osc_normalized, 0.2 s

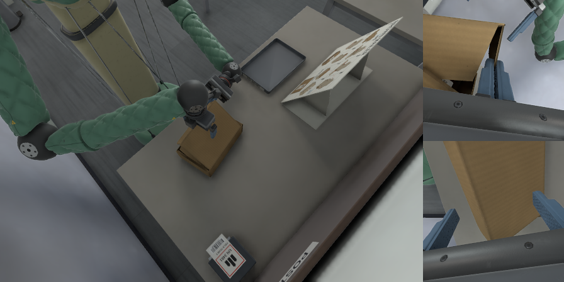R 641 -154 188, -6 0 -100, 100 2 -6, 110. L 587 -41 130, 12 -98 18, -84 -1 54, 2. Base. Camera 941 -374 929, -29 25 -93, 80 59 -9

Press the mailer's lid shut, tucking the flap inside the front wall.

[-0.002, -0.001, -0.001, 0.000, 0.000, 0.000, -1.00, -0.002, -0.001, 0.004, 0.005, -0.012, -0.001, 1.00, 0.000, 0.000, 0.000]
